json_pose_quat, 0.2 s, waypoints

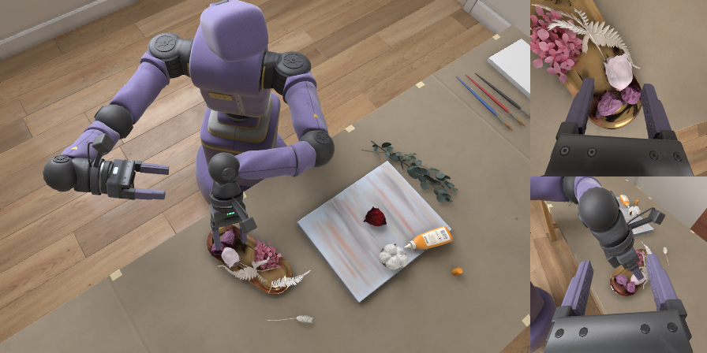R 489 -46 218, -17 97 -18, 91 22 34, 57. L 537 95 68, 59 15 -79, 47 -86 18, 50. Camera 767 192 906, -43 -5 -90, -17 98 2
{"right": {"position": [0.489, -0.046, 0.218], "rotation": [0.410, -0.383, -0.665, -0.493], "gripper": 0.057}, "left": {"position": [0.537, 0.095, 0.068], "rotation": [0.007, 0.910, 0.263, 0.321], "gripper": 0.050}}

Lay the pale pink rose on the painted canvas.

{"left": {"position": [0.549, 0.097, 0.052]}}
